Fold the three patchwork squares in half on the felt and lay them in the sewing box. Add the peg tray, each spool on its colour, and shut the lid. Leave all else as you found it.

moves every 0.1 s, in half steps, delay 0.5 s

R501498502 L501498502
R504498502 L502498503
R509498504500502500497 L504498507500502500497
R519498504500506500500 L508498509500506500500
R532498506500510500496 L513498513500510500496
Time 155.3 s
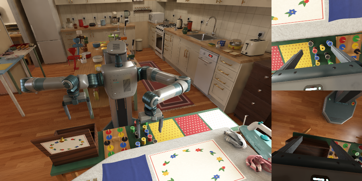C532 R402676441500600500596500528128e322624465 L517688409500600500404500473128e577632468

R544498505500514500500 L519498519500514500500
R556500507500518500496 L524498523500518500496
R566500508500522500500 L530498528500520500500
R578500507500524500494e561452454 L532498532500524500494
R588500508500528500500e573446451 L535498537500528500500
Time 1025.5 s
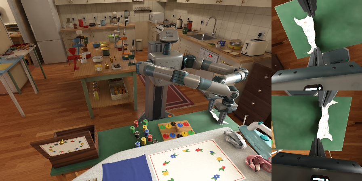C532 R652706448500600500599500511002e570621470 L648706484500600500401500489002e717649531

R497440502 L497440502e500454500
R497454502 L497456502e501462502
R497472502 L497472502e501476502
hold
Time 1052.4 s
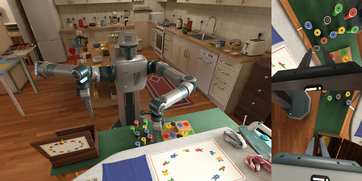C532 R424657432501600500529500404020e350600474 L526698407500600500506500600043e586633467

L502528503
L502532503502500499496
hold
hold
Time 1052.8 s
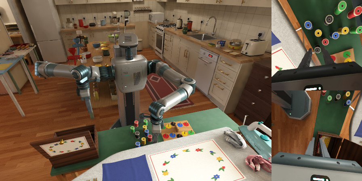C532 R424657432501600500529500404020e350600474 L526703406500600500506500600043e586637467

L503532508504502500496
hold
L502532511506502501496
hold
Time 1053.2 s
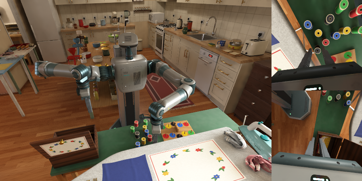C532 R424657433501600500529500404020e350600473 L526704406500600498506502600042e586638467

hold
L503532512507500500496
hold
L501532513507500500496
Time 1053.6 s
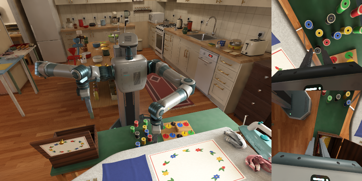C532 R424657433501600500529500404020e350600473 L526704405500600497506503600036e586638467

hold
L502532515507500500496
hold
hold
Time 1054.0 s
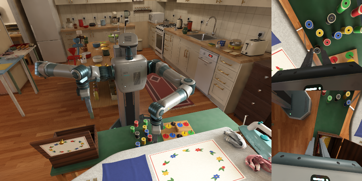C532 R424657433501600500529500404020e350600473 L526704405501600497507503600032e586638467

hold
L502532515508500502496
hold
hold
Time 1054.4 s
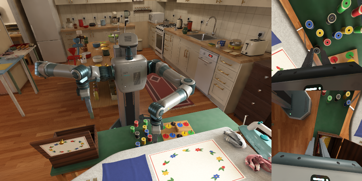C532 R424657433501600500529500404020e350600473 L526704404501600496507503600028e586638467

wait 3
L504524517
L504516517
L504508517e497498499
L502502515e497498499
L502500515
L501500513503498501510
L501500509502500499503
L502498499500500500505
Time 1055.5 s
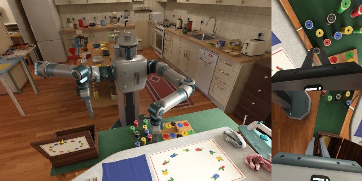C532 R424657432501600500529500404020e350600473 L525704405500600497507503600028e586638467

L502498499
hold
hold
hold
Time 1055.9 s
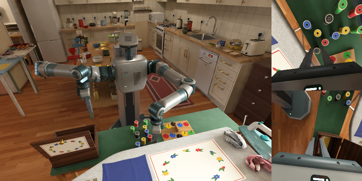C532 R424657433501600500529500404020e350600473 L526705407500600500506500600038e586637467

hold
hold
hold
L500506496
L500514493
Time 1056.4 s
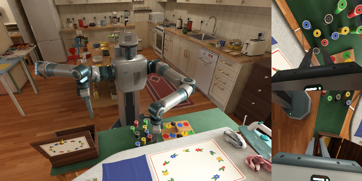C532 R424657433501600500529500404020e350600474 L526705407501600500506500600040e586637467

L500522493
L500528493
L503526493
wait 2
L506510494503500501496
hold
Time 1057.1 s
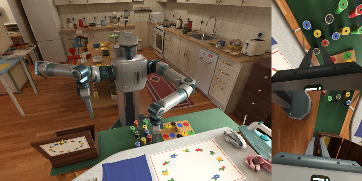C532 R424657433501600500529500404020e350600473 L525706407500600499506501600040e586638467

hold
L503502501503500501496
hold
L499500503503500501496
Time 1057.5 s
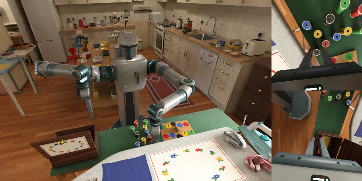C532 R424657433501600500529500404020e350600473 L525707407501600498507502600039e586639467

hold
hold
hold
L499498503500500500496
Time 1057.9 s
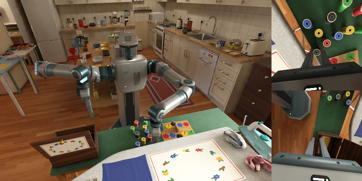C532 R424657432501600500529500404020e350600473 L526709406501600499507501600029e586640467

hold
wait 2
L502498503
hold
hold
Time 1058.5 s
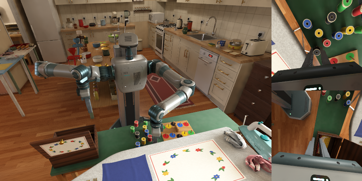C532 R424657432501600500529500404020e350600473 L526709406501600500506500600027e585640467

L501488502
L501478502
L501460502
L501448502
L501440502
L502440503
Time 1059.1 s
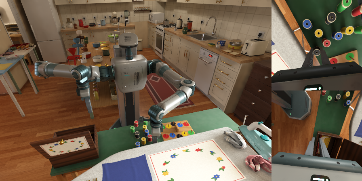C532 R424657432501600500529500404020e350600474 L526709406501600500506500600027e585640467

L506442506e499466503
L513448509e506468506
L524456511500498500500
L533466515500496500500
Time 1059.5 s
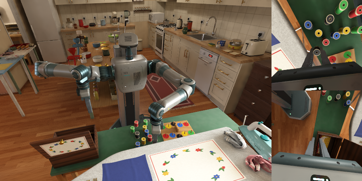C532 R424657432501600500529500404020e350600474 L526703406501600500506500600027e585637467

L545478519500494500500
L556490524500492500500
L573496529500490500500
L586498535501488502500
